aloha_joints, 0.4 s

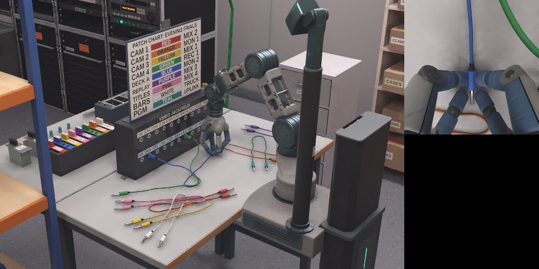R joints 51 -45 29 105 0 46 28, 553 -170 868, 0 0 -100, 83 -56 0, 22, tips 0 -21 158, 21 0 158, 0 20 158, -21 0 158. Torso joints 581. Base. Camera -863 1605 2016, 58 -69 -43, -77 -64 0
[0.893, -0.785, 0.512, 1.830, -0.004, 0.796, 0.486, 0.14, 0.000, -0.021, 0.158, 0.021, 0.000, 0.158, 0.000, 0.020, 0.158, -0.021, 0.000, 0.158, 0.581, 0.000, 0.000, 0.000]

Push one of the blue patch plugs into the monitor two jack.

[0.888, -0.784, 0.517, 1.825, 0.005, 0.801, 0.484, 0.09, 0.000, -0.016, 0.156, 0.014, 0.000, 0.155, 0.000, 0.011, 0.155, -0.011, 0.000, 0.155, 0.580, 0.000, 0.000, 0.000]
